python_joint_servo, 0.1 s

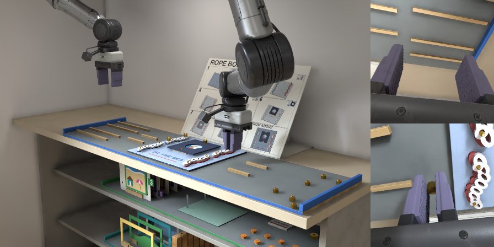R joints -6 30 -51 106 14 -79 52, 220 -153 60, 0 0 -100, -2 100 0, 12. L joints -4 77 -63 135 26 -61 72, 151 339 197, 0 0 -100, -2 100 0, 67. Torso joints 686. Base. Camera -747 -977 415, 67 71 -22, 72 -69 0
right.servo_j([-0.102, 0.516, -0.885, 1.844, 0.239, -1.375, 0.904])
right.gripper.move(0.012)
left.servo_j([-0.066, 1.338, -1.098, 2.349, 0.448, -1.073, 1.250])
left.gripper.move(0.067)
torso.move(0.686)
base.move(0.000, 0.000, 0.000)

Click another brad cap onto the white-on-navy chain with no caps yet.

right.servo_j([-0.082, 0.378, -0.962, 1.799, 0.146, -1.442, 0.967])
right.gripper.move(0.000)
left.servo_j([-0.067, 1.341, -1.098, 2.352, 0.449, -1.071, 1.251])
torso.move(0.685)
